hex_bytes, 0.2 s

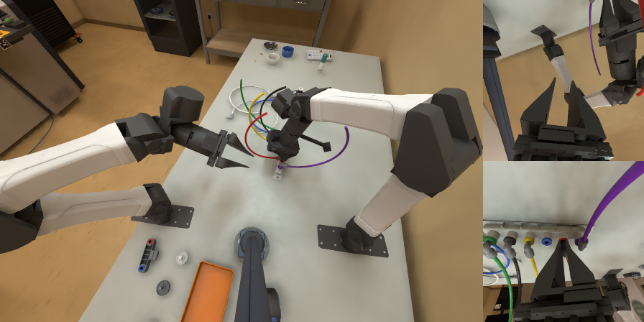R 150 547 358, -28 96 -2, -1 -2 -100, 9. L 11 396 252, 91 32 -25, 39 -48 78, 28. Camera 599, -1 85 53, 100 1 0

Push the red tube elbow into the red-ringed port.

8048047FF800800800BAC800800800800800800A10
